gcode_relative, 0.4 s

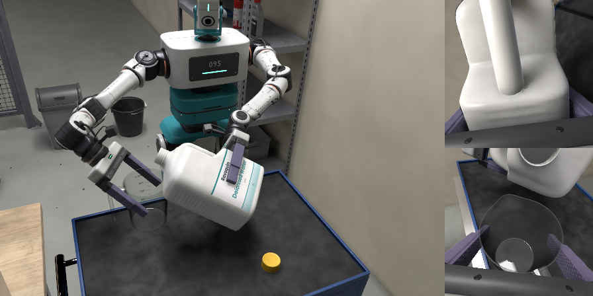R 618 -378 95, 38 64 -67, 86 -51 0, 115. L 737 -217 159, 81 -55 -23, -39 -20 -90, 117. Camera 1402 -528 791, -75 35 -56, 39 92 4

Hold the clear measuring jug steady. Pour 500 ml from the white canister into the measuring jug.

T1 G91 G1 X0.0 Y0.0 Z0.0 A0.0 B0.0 C0.0 S105.3
T2 G91 G1 X1.9 Y3.2 Z5.7 A4.3 B-2.6 C-0.1 S107.3
